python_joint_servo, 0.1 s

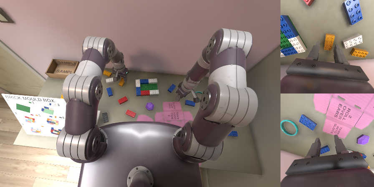R joints 13 24 45 100 2 10 -48, 362 -259 98, 0 1 -100, -54 84 0, 46. L joints -7 58 19 73 1 30 -16, 524 129 57, 1 -1 -100, 39 92 0, 46. Torso joints 791. Base. Head 0 63. Camera 7 -1 847, 45 0 -89, 0 -100 0
right.servo_j([0.232, 0.419, 0.791, 1.753, 0.034, 0.177, -0.842])
right.gripper.move(0.046)
left.servo_j([-0.127, 1.018, 0.332, 1.266, 0.010, 0.516, -0.277])
left.gripper.move(0.046)
torso.move(0.791)
base.move(0.000, 0.000, 0.000)
head.move(-0.001, 1.099)

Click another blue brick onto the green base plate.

right.servo_j([0.313, 0.410, 0.797, 1.772, 0.006, 0.166, -0.728])
left.servo_j([-0.127, 1.019, 0.332, 1.266, 0.008, 0.515, -0.276])
